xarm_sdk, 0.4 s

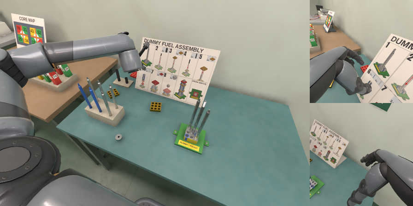R 502 -258 430, -5 26 -97, 99 17 0, 96, tips 17 -13 122, 29 106 123, 6 107 125, -18 107 121. L 664 343 182, 66 -15 -73, -28 -96 -5, 37, tips 17 -10 124, 27 -83 125, 6 -44 75, -13 -40 67. Base. Head 22 47. Camera 124 30 563, 63 26 -74, 38 -93 0
right.set_servo_cartesian([502.2, -257.6, 430.3, -179.9, -15.1, 99.6])
right.set_gripper_position(850)
right.move_thumb(16.9, -12.7, 121.9)
right.move_index(29.1, 106.0, 123.5)
right.move_middle(5.6, 107.0, 124.6)
right.move_ring(-18.0, 106.8, 121.1)
left.set_servo_cartesian([664.2, 343.3, 181.9, -176.0, -42.6, -18.9])
left.set_gripper_position(330)
left.move_thumb(16.9, -9.6, 123.8)
left.move_index(26.9, -83.2, 124.8)
left.move_middle(5.6, -43.5, 75.3)
left.move_ring(-13.1, -40.2, 66.9)
base.move(0.0, 0.0, 0.0)
head.move(22.2, 47.5)

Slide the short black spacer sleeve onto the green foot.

right.set_servo_cartesian([502.3, -257.6, 430.3, -179.9, -15.1, 99.6])
right.move_thumb(16.8, -12.7, 121.9)
left.set_servo_cartesian([657.4, 401.9, 137.1, -184.7, -49.7, 2.7])
left.set_gripper_position(333)
left.move_thumb(17.1, -9.9, 123.9)
left.move_index(27.2, -83.4, 124.8)
left.move_middle(5.6, -43.5, 75.4)
left.move_ring(-13.1, -40.2, 67.0)
head.move(22.1, 47.5)
